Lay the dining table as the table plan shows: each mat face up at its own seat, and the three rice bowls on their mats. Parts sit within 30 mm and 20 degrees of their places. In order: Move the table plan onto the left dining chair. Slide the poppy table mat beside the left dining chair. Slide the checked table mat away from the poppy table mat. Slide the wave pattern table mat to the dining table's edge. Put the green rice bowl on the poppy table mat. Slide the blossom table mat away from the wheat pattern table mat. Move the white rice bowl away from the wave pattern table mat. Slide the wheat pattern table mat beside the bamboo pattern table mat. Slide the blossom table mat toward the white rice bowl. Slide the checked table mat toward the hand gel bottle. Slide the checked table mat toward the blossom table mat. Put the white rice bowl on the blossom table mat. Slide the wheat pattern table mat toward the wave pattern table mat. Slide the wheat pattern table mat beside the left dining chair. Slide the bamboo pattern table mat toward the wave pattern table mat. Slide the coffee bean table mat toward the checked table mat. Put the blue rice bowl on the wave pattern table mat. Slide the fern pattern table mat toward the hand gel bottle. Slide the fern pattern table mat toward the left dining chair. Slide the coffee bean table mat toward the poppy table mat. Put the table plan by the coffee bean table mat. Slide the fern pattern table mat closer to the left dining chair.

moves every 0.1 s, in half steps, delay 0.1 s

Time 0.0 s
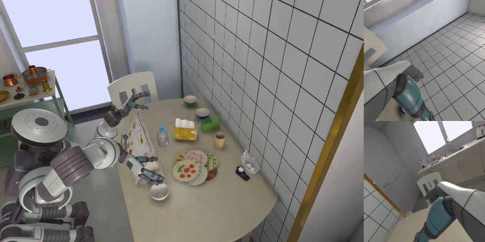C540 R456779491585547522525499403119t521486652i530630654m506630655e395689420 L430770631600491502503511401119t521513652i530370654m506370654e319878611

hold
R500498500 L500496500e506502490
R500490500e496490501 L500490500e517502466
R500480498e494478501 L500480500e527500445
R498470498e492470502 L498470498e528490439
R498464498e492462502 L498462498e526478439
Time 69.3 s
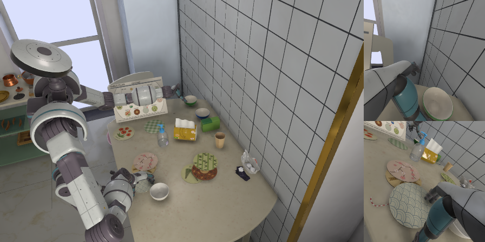C540 R422855523503600502569497572118t522489653i530627654m506627654e414759395 L487834735563574523534500406119t522537637i530348638m506347639e351792663

L500502500
Rm499500500
R500498500 Lt500499501i500501501m500502501
R502472500t500497499i500503499m499504500 L498496498500500498500t500495504i500505504m500505504
R507444503502502498500t500493497i500507497m500507498 L494494499501500496500m500505504
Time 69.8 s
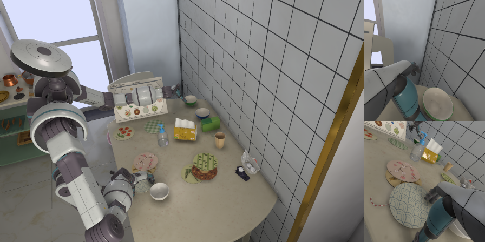C540 R422854523502600502569497572118t522489653i530627654m505628654e414758394 L487834735563574524535500406119t522537638i530348638m506348640e351792663

R528426516507510484500t500489495i500510495m500510496 L494494499t500496503i500505504m500505504
R550426532512520469500t500488494i500511494m500510494 Li500503503
R575436545516530460500t500489493i500511493m500510493e500550527
R589450552520534459500t498490493i500511492m500511492e503566542 Lt500499500
R598458556521534463500t500489493i500511492m500511492e508574554 Lt499500500i500502501
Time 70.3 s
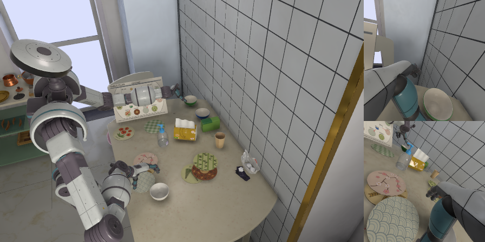C540 R435837530524597509577475559119t522473645i530642646m505643647e414764398 L486833735565572524535500406119t522531642i530354644m506354644e350792663

R599458558520534469500i500509493m500509493e510576563 Lt500495502i500506502m500503501
R599460560517534474500t501496497e516576574 Lt500499501i500500499m500500501
R601456560515536476500t500498498e523574585 Li500498499m500499500
R601458560512536479500e525574595
R599462560510536481500t500499499e527572605
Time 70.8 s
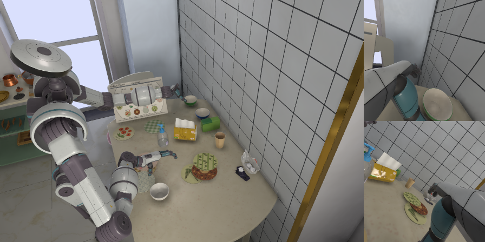C540 R461826545549586512581450529119t521463638i530653638m505653639e418782417 L486833735565572524535500406119t521529643i530355644m506354645e350792663

R590464558508536480500e525564607 Lt500500499
R581466552506534480500e523554604
R567472543504528481500e518542592
R555478535502524483500e515532579
R533486521501514487500
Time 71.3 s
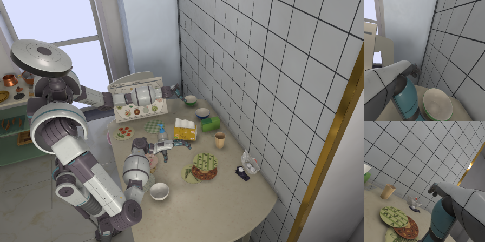C540 R482817557564577502577436503119t521463637i530653638m505653639e424795441 L486833735565573524535500406119t522529642i530355644m506354645e350792663

R514494509501506494500
hold
hold
hold
hold
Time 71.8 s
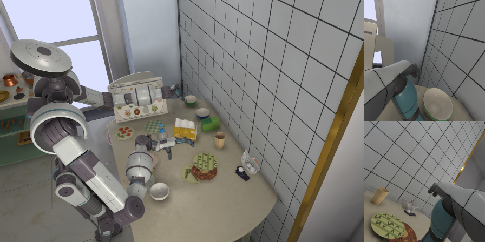C540 R485815559567575499575433499119t521463637i530653638m505653639e424796443 L486833735565572524535500406119t522529642i530355644m506354645e350792663

R500500502 L500500502
R502498502 L498498502
hold
hold
hold
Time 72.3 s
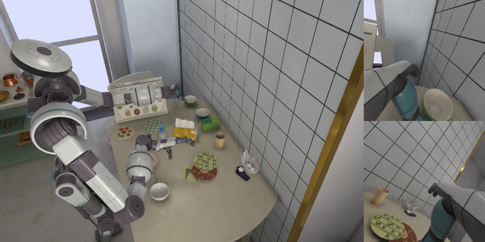C540 R486815559567574499574433499119t521463637i530653638m505653639e424796443 L486833735565572524535500406119t522529642i530355644m506354645e349792663

L519516502t500497502i500503502m500504502
L540532504t500494505i500506505m500507505
L553544507t500491506i500509506
L554550511500500502500t500494504i500505503m500505503
L550548512t500499500i500505503m500505503
L541544511
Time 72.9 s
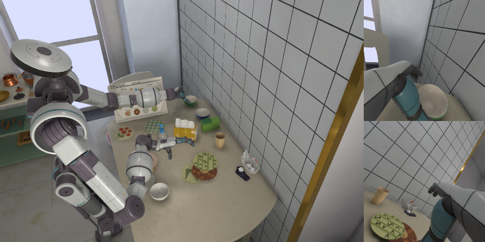C540 R486815559567575499575433499119t521463637i530653638m505653639e424796443 L496842737564573523534500406119t521521648i530363649m506362650e365790658

L531534510t501500500
L524528507t500499500i500503501m500501500
L513516503t500490503i500508502m500504501
Lt500498501i500499499m500500501
Lt500497501i500501500m500501500
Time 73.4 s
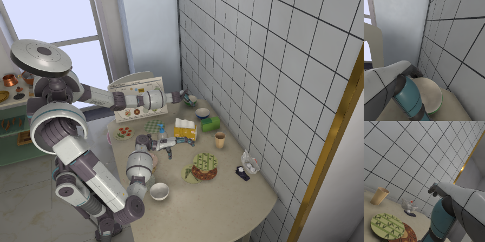C540 R486815559567575499575433499119t521463637i530653638m505653639e424796443 L503849739564573524534500406119t522516649i530370652m506367652e374787654

Lt500490503i500506502m500504501
Lt500503500i500497500m500501501
Lt500502501i500498501m500503502
Lt500500501i500501501m500506501
Lt500493503i500508503m500510501
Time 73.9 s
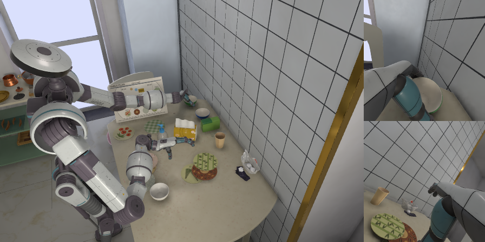C540 R486815559567575499575433499119t521463637i530653638m505653639e424796443 L502849739564573524534500406119t521516650i530367652m506369654e374787654

Lt500490502i500502500m500511500
Lt500491501i500499499m500506500
Lt500493501i500501500m500501500
Lt499490503i500506503m500504501
Lt499484504i500511504m500507501
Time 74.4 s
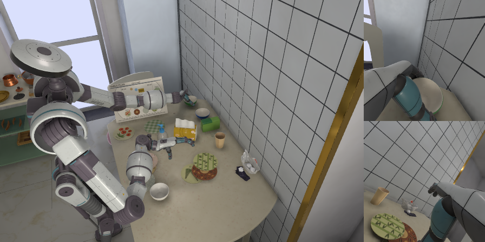C540 R486815559567575499575433499119t521463637i530653638m505653639e424796443 L503849739564573524534500406112t522507653i530372653m506377654e374787654

Lt500482503i500510503m500509501
Lm500510500
Li499511503m500511500
Lt499484502
hold
hold
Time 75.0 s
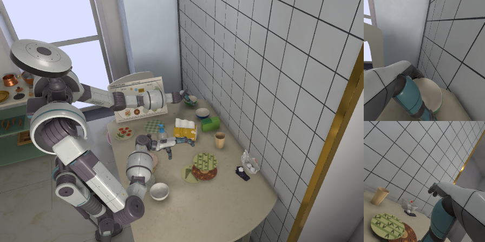C540 R486815559567575499575433499119t521463637i530653638m505653639e424796443 L502849739564573524534501406110t522505654i530373655m505377655e374787654

L500476502
L499450496
L493424475500498498500
L480420447498496500500e448520513
L468432421498496500500e440530507
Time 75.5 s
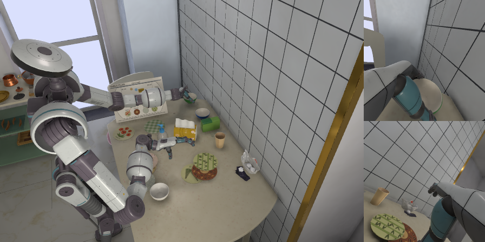C540 R486815559567575499575433499119t521463637i530653638m505653639e424796443 L500836734564573525536500407109t521505654i530374655m505377655e367790657

L463444408500496500500e442534498
L459462398500496500500e446536487
L457470397500494500500e451536482
L453478396498494500500e454536477
L449486397498494502500e456536475
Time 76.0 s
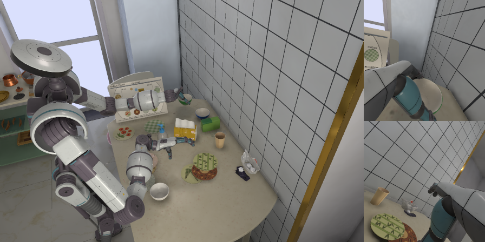C540 R486815559567575499575433499119t521463637i530653638m505653639e424796443 L489826709563573528541500409109t521505654i530374655m505377655e353799654

L445490399500494502500e458534474
L441494400500494502500e457532471
L437496401498494500500e454532469
L432496404498492500500e452530469
L425504410500492500500e448530470
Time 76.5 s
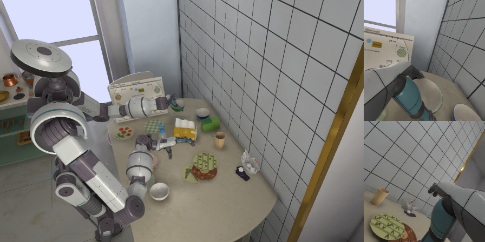C540 R486815559567575499575433499119t521463637i530653638m505653639e424796443 L474824684561573531546500411109t521505654i530374655m505377655e341807647

L420502417500492502500t502484502i498509502m502510500e445528473
L414500425500492502500e439524474
L407500430500492502500e434520478
L400500438500492500500t501486502m501510501e426516479
L396502447498492500500e419516477
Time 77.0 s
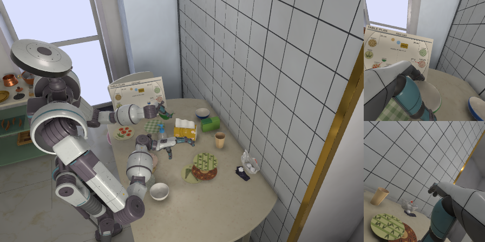C540 R486815559567575499575433499119t521463637i530653638m505653639e424796443 L451824665558573536552500414102t522502654i529380656m505379655e324813641

L394502456498492500500e412528443
L391502462500492500500e405540404
L388504467500492502500t500486501i499500500m502511499e397542377
R500500498 L386504476502492502500e395530374
L386504484502492500500e392508407
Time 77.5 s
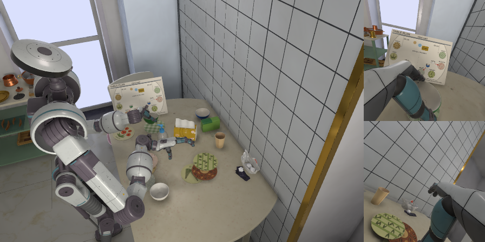C540 R486815559567575499575433499119t521463637i530653638m505653639e424796443 L423824656556574538557500418101t522501654i529381657m505378655e300821618

L383510489502492500500e387488449
L384514495502492500500e384472476
L387522496500492500500e384464482
L389524500500492500500e384456484
L391534499500494502500e386450482
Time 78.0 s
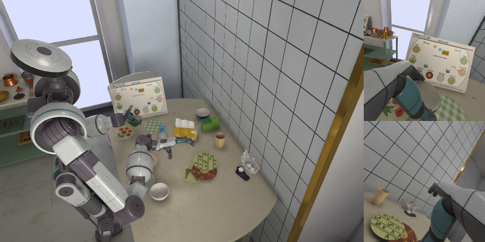C540 R486815559567575499575433499119t521463637i530653638m505653639e424796443 L393828655554573542561499421101t522500654i529380657m505378655e269814609

L400544501502494502500e396450482
L412558501500494500500e412452480
L439564501500496500500e441466482
L466560501t499488501m503512500e468480484
L486556501e490494490
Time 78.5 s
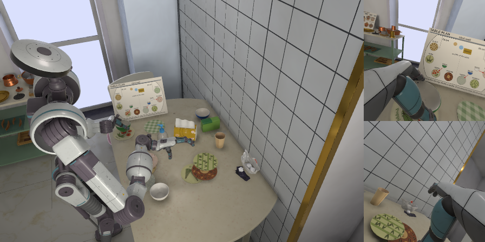C540 R486815559567575499575433499119t521463637i530653638m505653639e424796443 L374842655553573544564500423101t521500654i529380657m505378655e250803605

L496540501e499500494
L500522498e502502498
L500520500t499485502i499504501m500507500e502502500
Le506504501
hold
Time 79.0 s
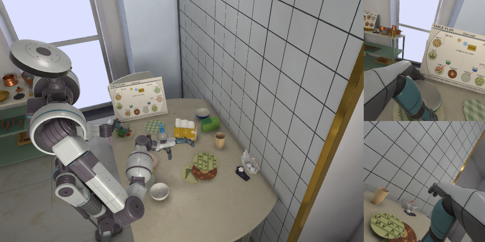C540 R486815559567575499575433499119t521463637i530653638m505653639e424796443 L373846655553572545564501423102t525501654i532378656m506379655e249803604

R504500499t500502502i500497502m501498502 Lt498489501i498505501m500505500
R515496476500506500500t500506504i500494505m501494505 Lt499496500i499502500m500502500
R530498450500510502500e499484469 L503514503t499501500i499500500m501500500
R545498425500516502500e500474455 Li499499500m500499500
R556496408500518500500e499468447 L505508503t499499501m500498500
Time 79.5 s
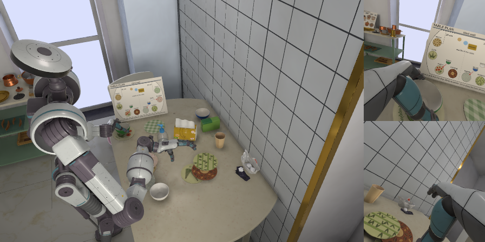C540 R491815549566575495575434494119t522468641i530647642m506648643e424793438 L373847655552573545564501423109t526507653i532376656m507378654e249803604

R559498397500520500500e496468446 L505502503t499497501i500499500
R559500393498522502500t500498499e496468446 L502496502t499498501i500498499m500497500
R559498393498522502500t500501500i500495502m500497501e497466449 L498474498t498504499i499492496m499491500
R561496395500522500500t500496498i499500500m499500500e498466451 L497446495500502502500t496510497i498486492m499486498
R562498392500522498500t500501500i500501499e496466456 L506424478505512511500t496517493i498484491m499488495
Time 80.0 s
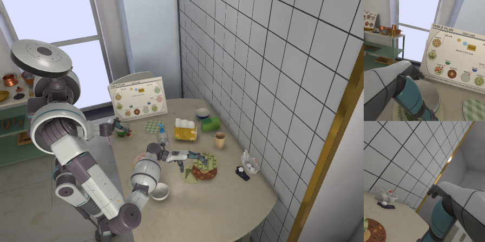C540 R507815522563576484573435480119t522467641i530644644m506646644e423784424 L373842655552573544564501423119t524511653i531367651m506368654e249802605

R560500391498522500500t500502501i500498501m500499500e495468458 L519422463511524522500t498515493i499486492m500491494
R562496390498522498500t500512506i500490504m500494501e496468462 L534448452517538531500t499512492i500489492m500491493
R560500393500522498500t500520509i500484506m500491502e497470466 L543484445520548537500t499508494i500491493m500491494
R559500395500522498500t500496498i500505498m500503500e499472469 L549508444522554536500t498505496i500495496
R557498397498520498500t500491495m500506498e500474473 L551512444522558534500t500503498i500499499m500497498
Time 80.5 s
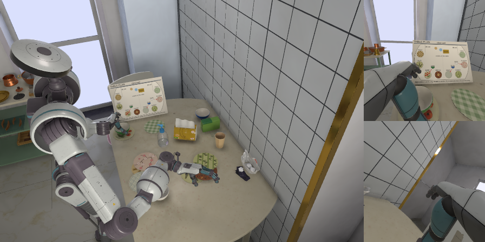C540 R522815494559575471568434467119t522480647i530636647m506641645e422776414 L381832642546580539532526409119t521530642i530349639m506353644e252801619

R553500405498518498500m500506498e500478480 L549514442519560531500i500501501
R547498416500516498500e500482484 L549512442519560529500i500502502
R540498430500514498500e502486489 L549512442518562525500i500503502
R531502444500512498500e501490494 L549510442517564523500i500503502
R519498467e501494496 L549504442515566521500
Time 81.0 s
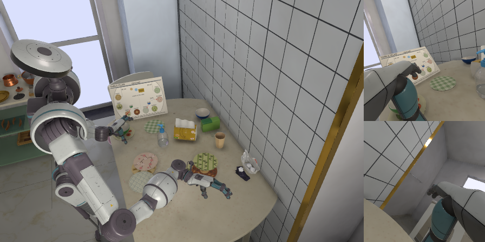C540 R534815473556574463562433458119t521470642i530646643m505647643e422772410 L394835627543585530474544414119t521532641i530352641m506352644e259797637

L549502442515566523500
Rt501499500 L549504442513564524500
L551498444511564522500e557470582
L551500444509566525500e566466586
L551500444508566527500e577470581
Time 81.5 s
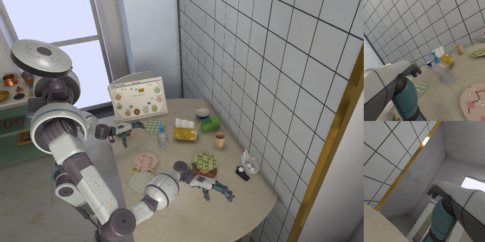C540 R535815471556574462561433458119t522469641i530646643m505647643e422772410 L406835612538591519425542449119t521532641i530353642m506352644e271790657

L551504444504564530500e586476573
L552506446502562530500e597476569
R500498500500500500500 L551512450501560531500
L549520452497558533500
L544526456495554532500
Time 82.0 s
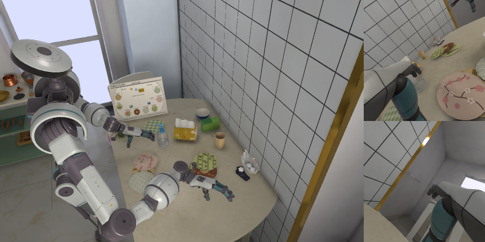C540 R535815471555574462561433458119t522469641i530646643m505647643e422772410 L418838598519598508402519498119t521532641i530353642m506352644e296786672

L540526460492548528500
L534526466493540524500
L527522474493532522500
L517512484495520513500
L509504494
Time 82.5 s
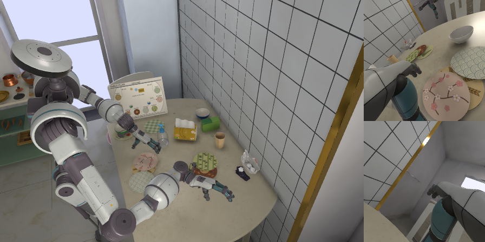C540 R535815471555574462561433458119t522469641i530646643m505647643e422772410 L425844590500600501404500529119t521532641i530353642m506352644e316784677

hold
hold
hold
hold
L493522475500498500500
L485542452500496498500
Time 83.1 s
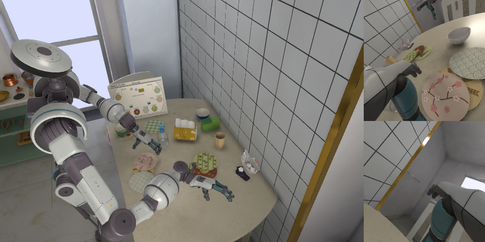C540 R535815471555574462561433458119t522469641i530646643m505647643e422772410 L425844590500600500405500530119t521532641i530353642m506352644e316785676

R500500498 L481556443500496498500
L487554452502496498500e493540460
L492550471
L495540487
L497526497
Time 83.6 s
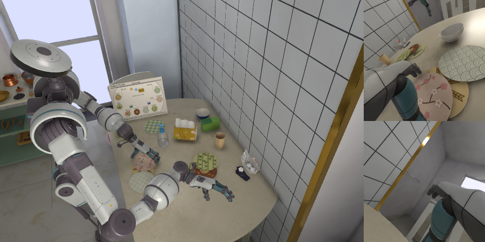C540 R535814471555574462561433458119t522469641i530646643m505647643e422771410 L422857579501600501404501527119t521532641i530353642m506352644e314794667

Lm500501500
hold
Lm500503501
Lt500495502i500504502m500504501
L499510504500500502500
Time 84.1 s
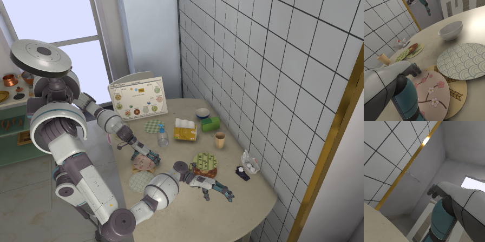C540 R535815471555574462561433458119t522469641i530646643m505647643e422771410 L422859578503600500404502527119t521532641i530352641m505351642e313795666

L497512505
L497512507
L498512511
L500512527498500502500
L498514546497500503500
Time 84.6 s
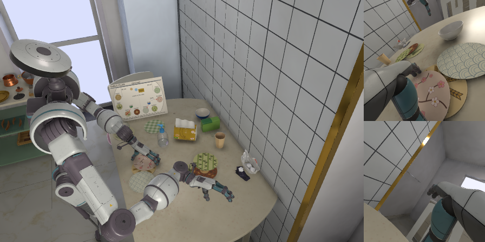C540 R535815471555574462561433458119t522469641i530646643m505647643e422771410 L422859580503600499404503527119t523531642i531351641m506350642e312794667

L494514567497498503500
L488514578497496503500t496497502
L479514580498490502500t498496502
L470514576500486502500
L458512569502480502500
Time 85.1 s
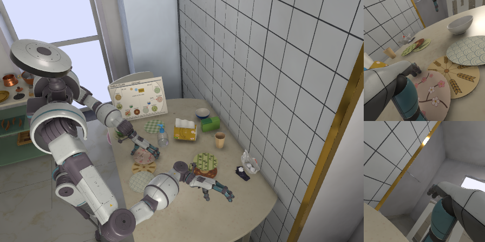C540 R535815471555574462561433458119t522469641i530646643m505647643e422771410 L419859596501600497402502521119t524531642i531351641m506351642e305784676

L446512563504476501500
L437514557504474501500
L433514549505472503500
L440512542505476503500
L450512531504480501500
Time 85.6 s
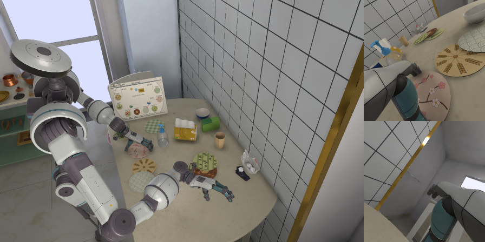C540 R535815471555574462561433458119t522469641i530646643m505647643e422771410 L405859608501600500400501499119t522528643i530352642m506350642e289777678

L467512519502488502500
L484512510
hold
hold
R471504508508500500500t500501500i500499500 L495484503t500499500i500502501m500502501
R440508517516500499500t500505502i500496501m500499500 L499456496t499500500i499500500m499500500
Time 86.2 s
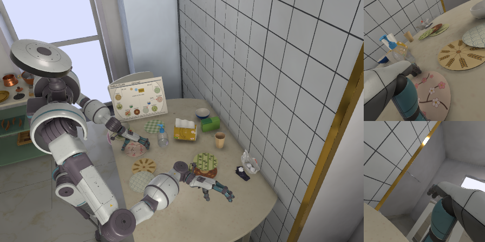C540 R533815472555575464561434457119t522469642i530646643m506647643e422772409 L401859611500600501400500494119t522528643i530353642m506351642e285775678

R411512524524498497500t500501501i500499501m500499501 L517438468t500501500i500499499m500498499
R397514527530498496500t500503502i500499501e457496464 L535442433500498500500t500507496i500495496m500495496e543554472
R387522527534498499500t500508504i500496502m500497501e453494461 L547460408t500507496i500495496e560588448
R385524527534498499500t500499499i500501500m500499501e451496464 L554476400500498502500t500506496e567600430
R382526530535498501500e450496466 L551488405e566594426
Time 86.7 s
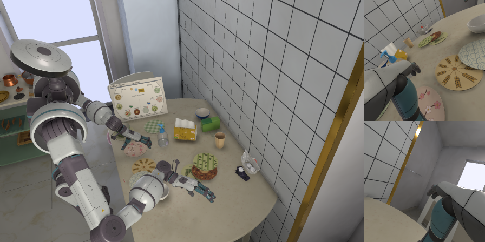C540 R507820479557581486561446442119t522475645i530643645m506645644e410771400 L410847594500600501400500493119t522535639i530348638m506347639e296789669

R380522530535498501500m500501500e450496468 L543492415t500502499e561578431
R380524532535498503500e450496470 L534494431500498500500t500501499e550560440
R380524530535498503500e451496472 L529494445e540546450
R382522530536498504500e451494472 L517496466
R380526530534498507500e451494474
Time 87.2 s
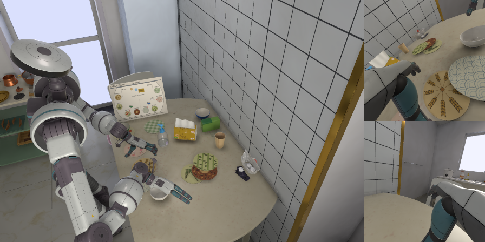C540 R476825488556582513563468429119t522471642i530645644m506646644e397770392 L418845578500600501400500491119t522537637i530348638m506347639e309804655

R382524532534496507500e452494478
R386522531534496505500e452492478
R393524527530498508500e457496481
R409518524528498506500e464494485
R423518521522498507500
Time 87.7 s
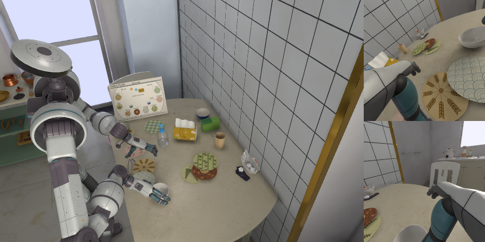C540 R448830496552578536565492425119t522471642i530645644m506646644e386769387 L418845578500600501400500491119t522537637i530348638m506347639e308804655

R438514516518498506500
R463508510511498504500
hold
hold
hold
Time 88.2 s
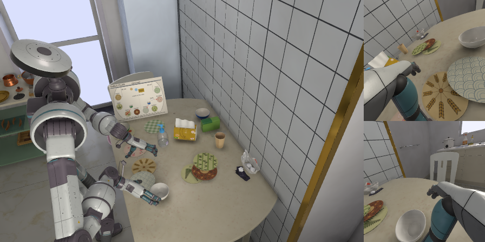C540 R439832499549575544566500425119t522471642i530645644m506646644e382768386 L418845578500600501400500491119t522537637i530348638m506347639e308804655

hold
hold
R500502498
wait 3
R509516514t500503502i500496503m500497502
R519532529t500507505i500494504m500494505
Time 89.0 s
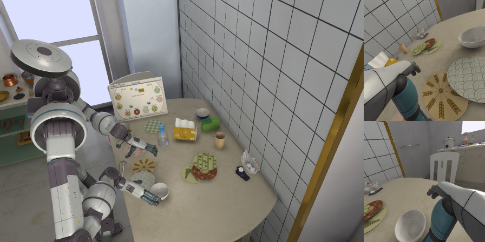C540 R439832499549576543566500425119t522471642i530645644m506646645e382769387 L418845578500600501400500491119t522537637i530348638m506347639e308804655

R528546537t500510506i500493504m500491506
R530550536t500508505i500494504m500495504e502552538
R532550532t500501500i500495503m500496503
R528544527
R523536520t500499500m500498501
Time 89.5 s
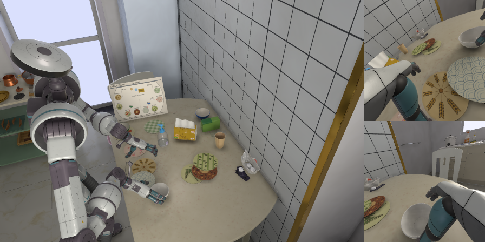C540 R447844508549576543566500425119t521480648i530636650m506637651e382783396 L418845578500600501400500491119t522537637i530348638m506347639e308804655

R516526515t500502500i500499500
R510514508t500512504i500492503m500495501
Rt500502501i501500500m500499500
Rt500505502i500497501m500498500
Rt500495499i500504499m500502500
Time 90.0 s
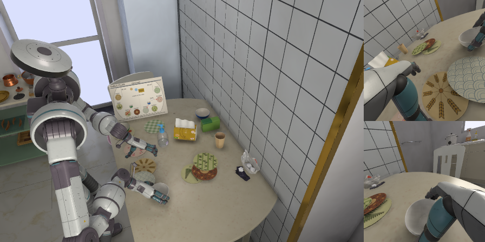C540 R450848510549576543566500425119t521485650i530632652m506633652e382785399 L418845578500600501400500491119t522537637i530348638m506347639e308804655

Rt500497500i500502500m500500501
Rt500500501i500498501m500496502
Rt500506503i500493503m500492502
Rt500510503i500491503m500490501
Rt500511502i500490502m500489500
Rt500509501i500497501m500495500
